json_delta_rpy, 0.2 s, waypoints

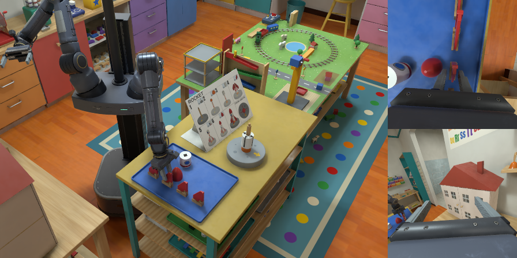R 186 -437 430, 98 18 -7, 18 -98 -10, 110. L 543 324 66, 13 19 -97, 82 -57 0, 29. Base. Camera 1674 497 1328, -76 -3 -65, -5 100 0

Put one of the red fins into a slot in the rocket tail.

{"right": {"position": {"x": 0.3, "y": 0.1, "z": 0.0}, "rotation": {"roll": 0.0, "pitch": -0.1, "yaw": 0.0}}, "left": {"position": {"x": 0.2, "y": 0.2, "z": 0.3}, "rotation": {"roll": 0.0, "pitch": -0.1, "yaw": 0.0}, "grip": 0.00}}
